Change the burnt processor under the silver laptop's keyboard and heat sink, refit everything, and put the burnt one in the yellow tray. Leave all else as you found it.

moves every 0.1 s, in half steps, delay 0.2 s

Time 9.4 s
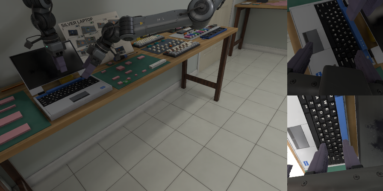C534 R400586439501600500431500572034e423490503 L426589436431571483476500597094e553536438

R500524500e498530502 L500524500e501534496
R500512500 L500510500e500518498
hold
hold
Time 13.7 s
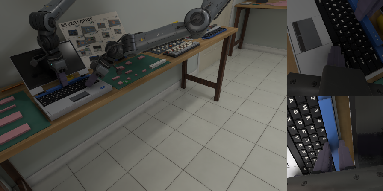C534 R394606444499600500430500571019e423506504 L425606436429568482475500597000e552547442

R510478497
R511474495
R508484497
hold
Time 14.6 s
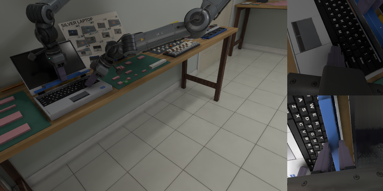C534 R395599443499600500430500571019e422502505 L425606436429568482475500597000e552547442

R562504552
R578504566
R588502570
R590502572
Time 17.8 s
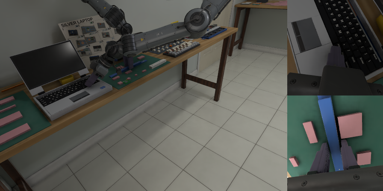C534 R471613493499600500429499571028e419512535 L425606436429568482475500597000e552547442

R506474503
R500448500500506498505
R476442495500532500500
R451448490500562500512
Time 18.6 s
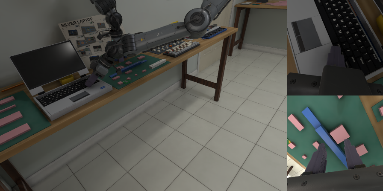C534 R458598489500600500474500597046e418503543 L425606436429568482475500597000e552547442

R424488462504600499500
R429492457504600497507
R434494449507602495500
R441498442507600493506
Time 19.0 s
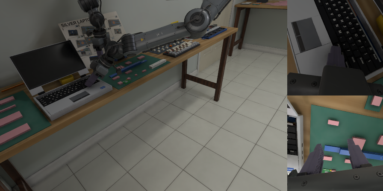C534 R439594481501600502550498587059e417500545 L425606436429568482475500597000e552547442

R444500434505600491500e497500445
R446502433503600488506e499498447
R445502428502602486500e502502454
R445504426498600484512
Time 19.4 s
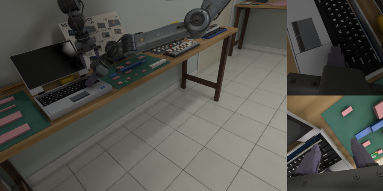C534 R425593467510599502596490526071e417500535 L425606436429568482475500597000e552547442

R444504420493594477500
R444506414486586470510
R453506425481566471500
R467504443481544477500
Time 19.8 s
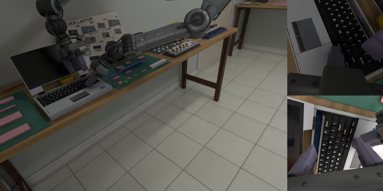C534 R412594449524596487585473455091e418503525 L425606436429568482475500597000e552547441

R482504467488524486500
R496504485493510493500
R502504496
hold
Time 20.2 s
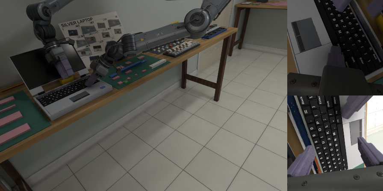C534 R405594437531590469564456437094e419507520 L425606436429568482475500597000e552547441

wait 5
R506504503
hold
hold
hold
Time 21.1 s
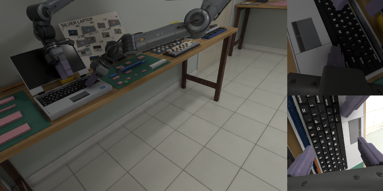C534 R405594437531589468563455437094e419508520 L425606436429568482475500597000e552547441

R501520506
R499538508
R503542508
R505538505
R506532501
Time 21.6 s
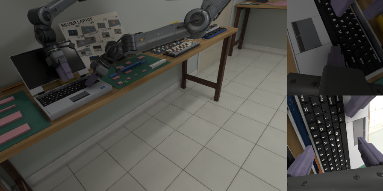C534 R404599437532589468563455437094e420510519 L425606436429568482475500597000e552547441

R506524501
R508520501
R508516499500504498500
R505510495505514495500
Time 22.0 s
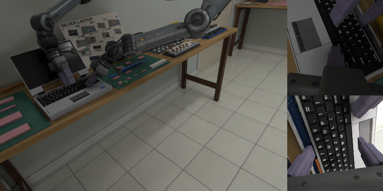C534 R404605437532589468563455437094e421513517 L425606436429568482475500597000e552547441

R497506492509524491500
R493504491509530489500
R495504495509528489500
R496504498507520493500
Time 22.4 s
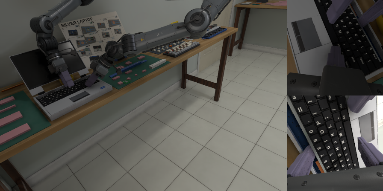C534 R403606435532589468553455428094e422514514 L425606436429568482475500597000e552547441

R500504500502514496500
R505502505494500501500
R511502507489488505500e490494533
R513502510489480509500
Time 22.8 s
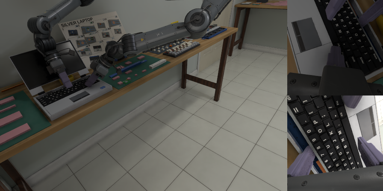C534 R403606435532590470549457424094e424514510 L425606436429568482475500597000e552547441

R517502510491478509500
R515500506495486505500
R512496502
R508488497
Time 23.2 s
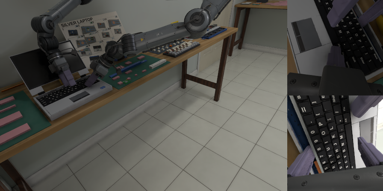C534 R405606436532589468562455436094e422513515 L425606436429568482475500597000e552547442

R511482495
R515474492
R518466488
R522460485
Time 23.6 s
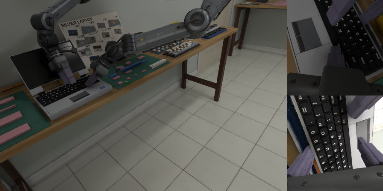C534 R405602436531590468563456436094e421512517 L425606436429568482475500597000e552547441

R522460487498500498500
R515478494
hold
R506502503
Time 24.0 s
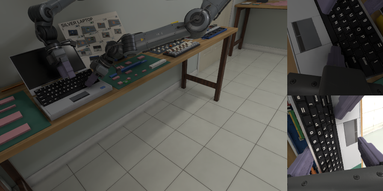C534 R408594433531589468563455436094e420509518 L425606436429568482475500597000e552547442

R506502503500500500460
R504502502500500500460
R504504502500500500460
R506504503500500498460
R508504503500500498460
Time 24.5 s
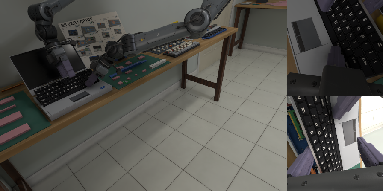C534 R408593433531589468563455436085e420508519 L425606436429568482475500597000e552547442

R506502503500500500460
R504502502500500500460
R504502502500500500460
R506504503500500500460
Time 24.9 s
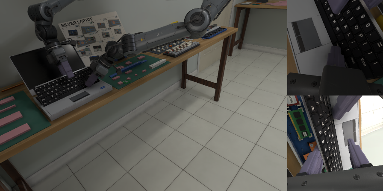C534 R408593433532589467563455436050e420508519 L425606436429568482475500597000e552547442

R508504501500500500472
hold
hold
hold
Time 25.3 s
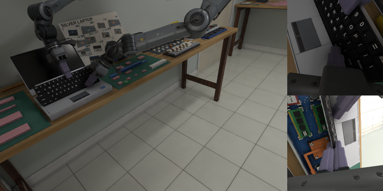C534 R408593433531589467563455437005e420508519 L425606436429568482475500597000e552547442

hold
R505500505 L515514496
R505492505 L515488496
R508486501 L527456495
R511484495501498496500 L545426496502506498500e553516450
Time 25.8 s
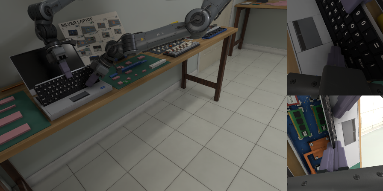C534 R408593433531589467563455437005e420508519 L426606436431570482475500597000e552547441

R523494481497498490500 L576432489508524501500e578524439
R533504466489500489500 L599446484512542502500e592526441
R539510461486502486500 L612456478514550500500e584514442
R539510461484500486500 L612460476516554500510e570496442
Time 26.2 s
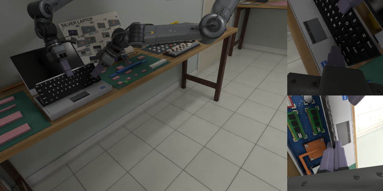C534 R411590430535587465561451438005e420508518 L439592435429571493487497599000e563551432

R533508462486500486500 L609468463515546496506
R531506466487500488500 L609478447511534491508
R519510478491500493500 L602492430507518489500
R507514495 L593502417502504488509
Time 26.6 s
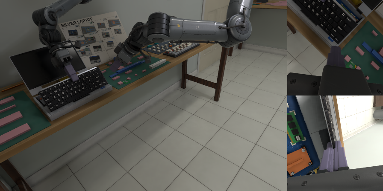C534 R420592422544579456555438444005e421512517 L463584428434571525522487597002e580551420

L584510408496494487500e561466449
R500506502 L579516401494486485507e560464453
L578518397494484485500e558460457
L577518401494484485504e553460462
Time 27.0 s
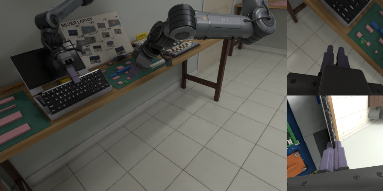C534 R422594420545576454553435446005e422515516 L483585409441577525521485597016e593546409

L577516399494482485500
L577518401494482485505
L577518401494484483500e535468480
L579516401494484483505e535458476
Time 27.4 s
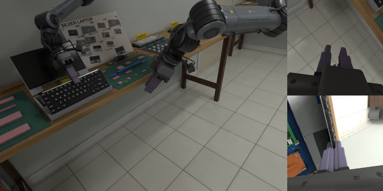C534 R422594420545576454553435446005e422515516 L501589387447584514506487599025e605538402

L579516399494484485500e529462479
L579518401494484483505
L577516403494484483500
L577516403494484483505
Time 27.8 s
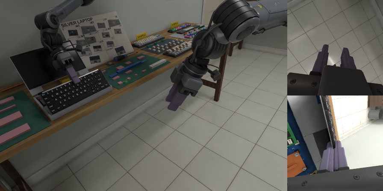C534 R422594420545576454553435446005e422515516 L519592365457590504493492599035e612530397

L579516401494484483500
L577516403496484485503
L569514416496486485500
R502504502502500502540 L555510432498490488500
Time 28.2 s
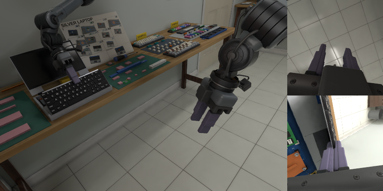C534 R422594420545576454553435446005e422515516 L537596343468595496480497598043e613524395

R502504502502500502540 L529506461499494494500
R502506502502500500540 L507502489498498498500
R500506502502500500540
R502504502502500500540
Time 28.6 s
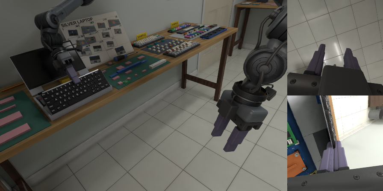C534 R422594420545576454554435446005e422515516 L546598331475597493473500596043e608519393

R502500498500498502540
R500500500500500502540 L500500500
R500500500500500500540
R500500500500500500540
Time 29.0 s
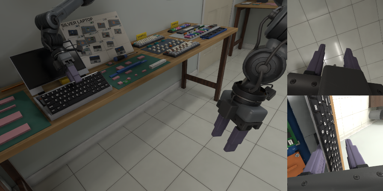C534 R422594420545577454554436446045e422515516 L546598331475597493473500596043e608519393

R500500498500500500540
R500500500500500500532
hold
hold
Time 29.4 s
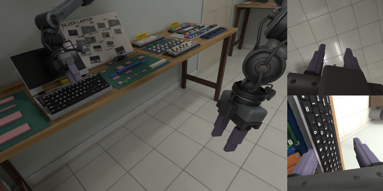C534 R422594420545577454554436445083e422515516 L546598331475597493473500596043e608519393

hold
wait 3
R498500500
R496498498
R496496498
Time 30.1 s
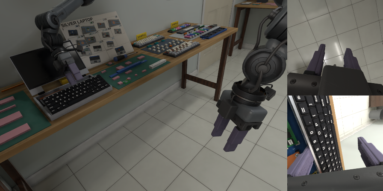C534 R422594420545577454554436445094e422515516 L546598331475597493473500596043e608519393

R498498498
hold
hold
R500502500
R498506500
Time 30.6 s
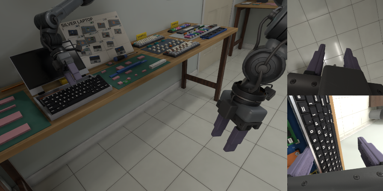C534 R421594420545577454554436445094e422515515 L546598331475597493473500596043e608519393

R498512502
R495516505
R495516507
R495516505
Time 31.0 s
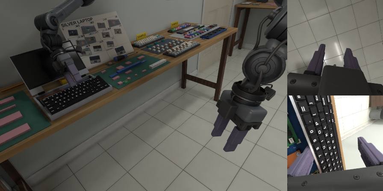C534 R421596420545577454554436445094e422515515 L546598331475597493473500596043e608519393

R496516503
R496514503
R493510505
R493506505
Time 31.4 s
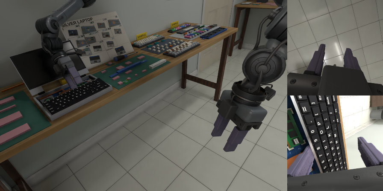C534 R420600422545577454554436445094e423517514 L546598331475597493473500596043e608519393

R491502507
R491502509
R496500503505500505500
R504502497511500509500
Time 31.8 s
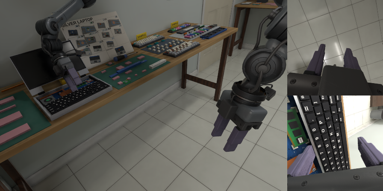C534 R418601423545577454554436446094e423517514 L546598331475597493473500596043e608519393

R514502486513500512500
R519506480515500512500e505488474
R521504480511500511500e501488474
R518502482507500509500
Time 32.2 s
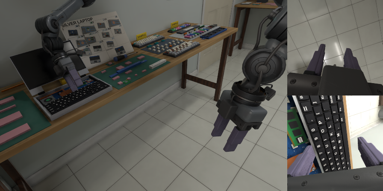C534 R419601421539583460558444441094e423516512 L546598331475597493473500596043e608519393

R511496489511500509500
R500488500516500514490
R474486513520500519500
R450492528524500521476
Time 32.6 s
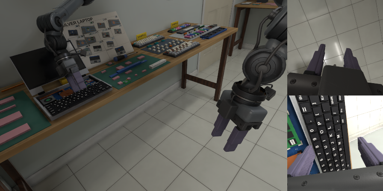C534 R423601419532589468562455436094e424514507 L547598332475597493473500596043e608519393

R430492540527500526500
R422490543530500530478
R431492538529500528500
R448494530522500521500
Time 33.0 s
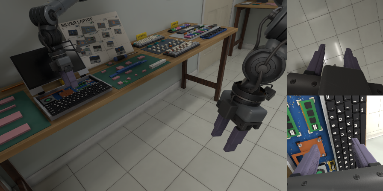C534 R410599425514598485569479430063e425508501 L546598331475597493473500596043e608519393

R467496520514500514500
R483498510507500507500
hold
hold
